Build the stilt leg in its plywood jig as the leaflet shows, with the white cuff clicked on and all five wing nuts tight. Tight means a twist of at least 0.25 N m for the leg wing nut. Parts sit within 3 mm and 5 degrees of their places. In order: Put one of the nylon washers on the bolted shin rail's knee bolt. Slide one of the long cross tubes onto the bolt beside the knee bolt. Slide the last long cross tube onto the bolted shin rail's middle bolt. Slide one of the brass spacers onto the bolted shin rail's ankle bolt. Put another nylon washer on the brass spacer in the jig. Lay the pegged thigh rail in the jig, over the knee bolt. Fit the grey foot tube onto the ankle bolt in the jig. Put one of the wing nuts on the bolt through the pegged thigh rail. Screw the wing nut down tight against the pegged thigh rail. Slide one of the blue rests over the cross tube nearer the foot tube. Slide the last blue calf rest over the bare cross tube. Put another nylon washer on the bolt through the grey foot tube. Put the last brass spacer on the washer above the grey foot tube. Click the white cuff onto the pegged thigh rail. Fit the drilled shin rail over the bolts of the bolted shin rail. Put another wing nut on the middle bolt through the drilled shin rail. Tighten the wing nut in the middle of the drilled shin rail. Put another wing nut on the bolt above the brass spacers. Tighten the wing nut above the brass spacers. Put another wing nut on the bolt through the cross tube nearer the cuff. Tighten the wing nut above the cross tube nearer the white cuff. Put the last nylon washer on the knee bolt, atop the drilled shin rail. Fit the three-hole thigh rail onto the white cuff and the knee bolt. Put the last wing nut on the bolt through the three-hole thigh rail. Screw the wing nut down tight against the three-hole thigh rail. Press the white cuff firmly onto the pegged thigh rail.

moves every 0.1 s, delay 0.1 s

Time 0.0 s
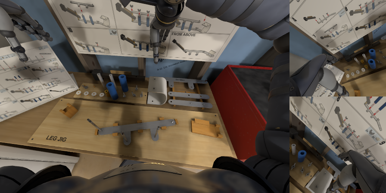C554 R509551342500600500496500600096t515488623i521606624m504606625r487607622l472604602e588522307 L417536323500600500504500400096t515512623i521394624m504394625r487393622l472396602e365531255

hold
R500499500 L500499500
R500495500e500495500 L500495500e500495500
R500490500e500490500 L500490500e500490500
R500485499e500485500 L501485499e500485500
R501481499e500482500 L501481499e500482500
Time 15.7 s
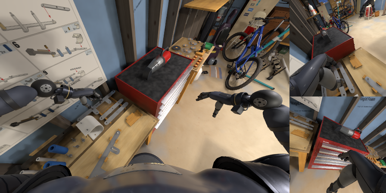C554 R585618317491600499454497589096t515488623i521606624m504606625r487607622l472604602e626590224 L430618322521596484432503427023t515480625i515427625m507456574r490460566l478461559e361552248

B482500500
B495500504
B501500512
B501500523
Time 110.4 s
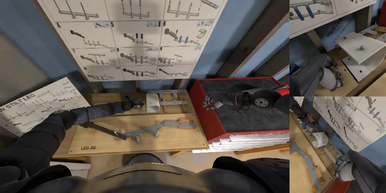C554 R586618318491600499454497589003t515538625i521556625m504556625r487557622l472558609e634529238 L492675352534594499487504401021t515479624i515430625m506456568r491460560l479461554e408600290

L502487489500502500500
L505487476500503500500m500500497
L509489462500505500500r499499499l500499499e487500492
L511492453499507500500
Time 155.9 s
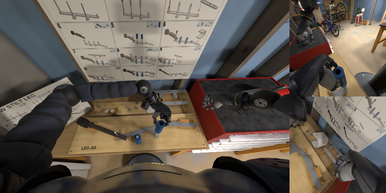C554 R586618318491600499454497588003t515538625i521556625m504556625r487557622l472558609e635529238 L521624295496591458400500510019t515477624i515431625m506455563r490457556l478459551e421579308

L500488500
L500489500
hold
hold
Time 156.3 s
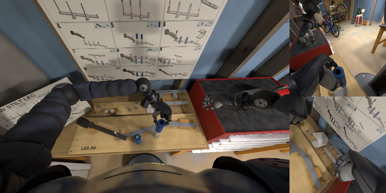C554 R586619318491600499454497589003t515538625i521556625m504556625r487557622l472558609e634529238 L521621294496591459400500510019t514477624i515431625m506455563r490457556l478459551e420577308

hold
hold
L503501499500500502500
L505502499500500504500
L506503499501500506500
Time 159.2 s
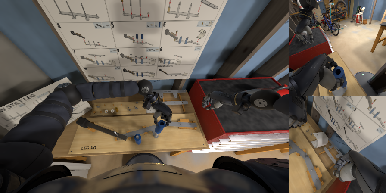C554 R586619318491600499454497589003t515538625i521556625m504556625r487557622l472558609e634529238 L521624294494591458401498510019t514477624i515431625m506455563r490457556l478459551e422578308

hold
L499494500
L500489500
L501490500
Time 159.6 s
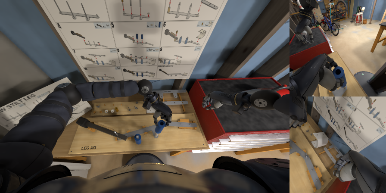C554 R586618318491600499454497589003t515538625i521556625m504556625r487557622l472558609e635529238 L521624294494591458401498510019t513477624i515431625m506455563r490457556l478459551e422578309

hold
hold
Lt504479495
hold
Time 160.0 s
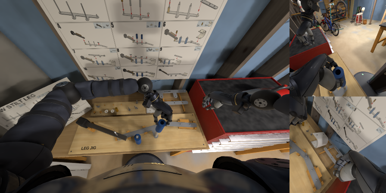C554 R586619318491600499454497589003t515538625i521556625m504556625r487557622l472558609e634529238 L521621294494591458401498510019t512477624i515431625m506455563r490457556l478459551e422577309

L499501503498500499500
L499501505495500499500
L498501506494500499500
L498502506493500499500
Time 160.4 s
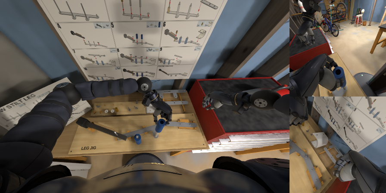C554 R586619318491600499454497589003t515538625i521556625m504556625r487557622l472558609e634529238 L521621295495589455400499510019t514478624i515431625m506455563r490457556l478459551e422578308

L498502507493500499500
L498502507493500499500
L498502506493499499500
L499502506493499499500
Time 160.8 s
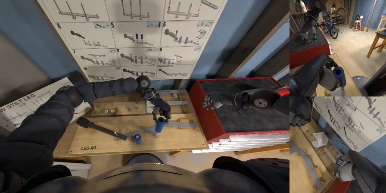C554 R586619318491600499454497589003t515538625i521556625m504556625r487557622l472558609e634529238 L520622298496584446400501510019t514478624i515431625m506455563r490457556l478459551e422581307

L498501506493500499500
L498502505494500499500
L499503503
L500504501
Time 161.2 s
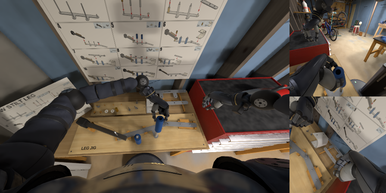C554 R586619318491600499454497589003t515538625i521556625m504556625r487557622l472558609e634529238 L520623300498579438400504509019t514478624i515431625m506455563r490457556l478459551e423584306

L500504499
L500504499
L500502498502500500500
L500501497503500500500e497495501
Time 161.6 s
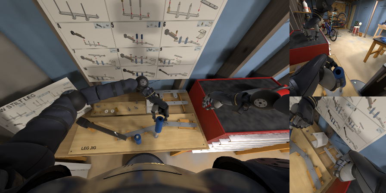C554 R586619318491600499454497589003t515538625i521556625m504556625r487557622l472558609e634529238 L520624300498578438400504509019t514478624i515431625m506455563r490457556l478459551e424585306

L499500495504500500500
L499500494506500499500
L499500493507500499500
L499500493506500500500
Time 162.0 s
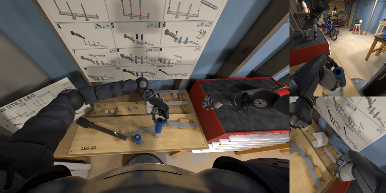C554 R586619318491600499454497589003t515538625i521556625m504556625r487557622l472558609e634529238 L520625299498582443400504509019t514478624i515431625m506455563r490457556l478459551e422584306

L499500493506500499500
L499500494506500499500
L499500494506500499500
L499501495506500500500
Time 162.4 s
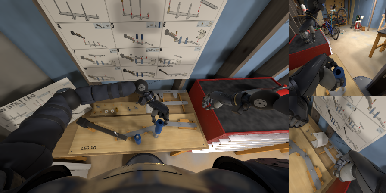C554 R586619318491600499454497589003t515538625i521556625m504556625r487557622l472558609e634529238 L519626296499587451401504509019t514478624i515431625m506455563r490457556l478459551e419582306

L500503495504500500500
L500504497502500500500
hold
hold
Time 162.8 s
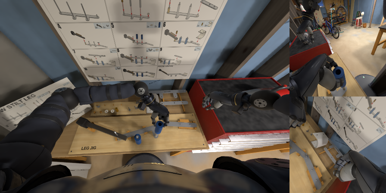C554 R586619318491600499454497589003t515538625i521556625m504556625r487557622l472558609e635529238 L519627294499590457401504510019t514478624i515431625m506455563r490457556l478459551e418582306

L500501500
L500509500
L500520499
L500531500e502513495
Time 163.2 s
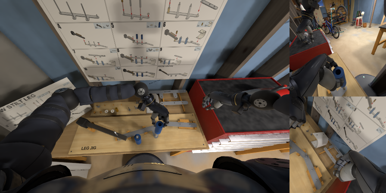C554 R586619318491600499454497589003t515538625i521556625m504556625r487557622l472558609e635529238 L519629294499590456401504510019t514478624i515431625m506455563r490457556l478459551e418583305

L500537500e504516494
L500539500e504518492
L499538500e505518491
L499530500e504514493
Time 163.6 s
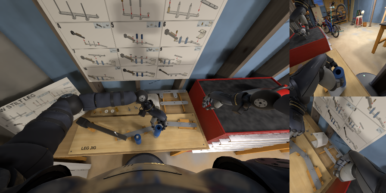C554 R586619318491600499454497589003t515538625i521556625m504556625r487557622l472558609e634529238 L519643294499590456401504510019t514478624i515431625m506455563r490457556l478459551e420590303

L500521500
L500510500
L500503500501500500500
hold
